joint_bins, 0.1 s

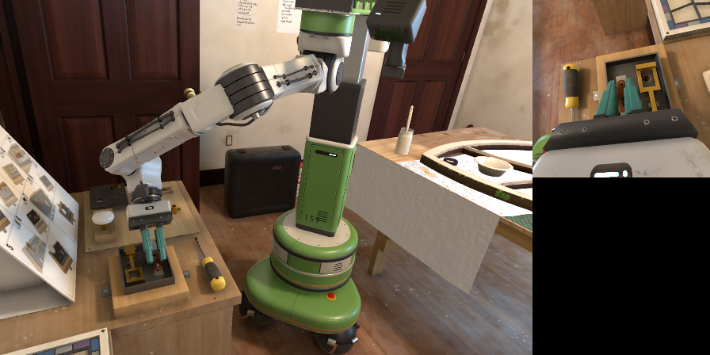R joints 6 93 126 81 -66 -88 40, 824 -207 57, 50 51 -70, 72 -70 0, 16. Torso joints 458. Base. Camera 1368 221 592, -85 -29 -43, -36 93 8

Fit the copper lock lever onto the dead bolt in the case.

126 125 124 127 132 126 130 0 129 128 128 128
